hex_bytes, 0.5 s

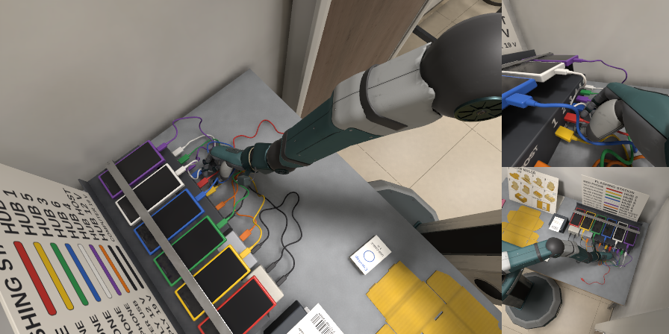R -147 682 194, -55 72 -43, -62 0 78, 7, tips 15 31 124, 15 63 125, 7 44 74. Base. Camera 719, -5 95 31, 100 5 0

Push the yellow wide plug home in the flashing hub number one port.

8027D772B7DB7F881AECB8008008008027F37FE800800800800800800
